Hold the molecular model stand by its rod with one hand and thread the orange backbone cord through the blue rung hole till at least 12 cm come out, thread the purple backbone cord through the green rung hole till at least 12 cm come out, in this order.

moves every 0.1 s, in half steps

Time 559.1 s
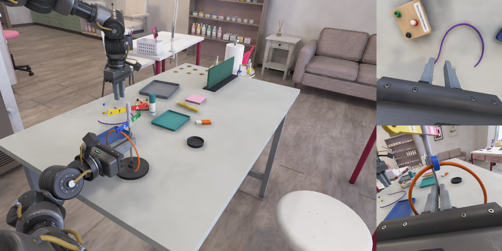C529 R466601405557500582582500443006e458588299 L436611497500600500459500409022e392513463

hold
hold
hold
hold
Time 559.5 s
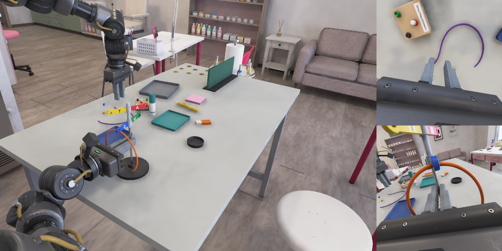C529 R466601405557500582582500443006e458588299 L436611497500600500459500409022e392513463

hold
hold
L502522499500502500497
L504544500
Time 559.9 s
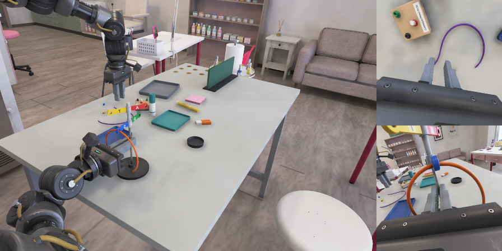C529 R466601405557500582582500443006e458588299 L436614497500600500458500409020e393513463

L506558499
L504554500
L503542498
L500532500
